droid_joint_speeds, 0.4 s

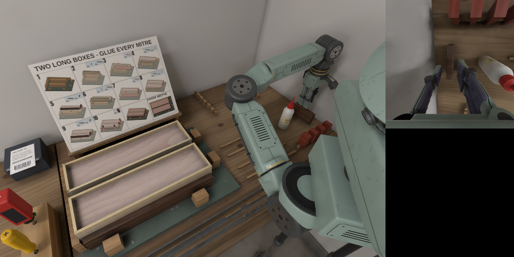R joints 49 108 79 91 72 93 81, 136 -539 107, -10 -9 -99, 69 71 -13, 34. Torso joints 598. Base. Camera 414 300 693, 19 -67 -71, -96 -27 -1

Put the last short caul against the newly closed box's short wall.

[0.00, -0.01, 0.02, 0.01, 0.02, -0.02, 0.00, 0.72, 0.000, 0.000, 0.000, 0.000]
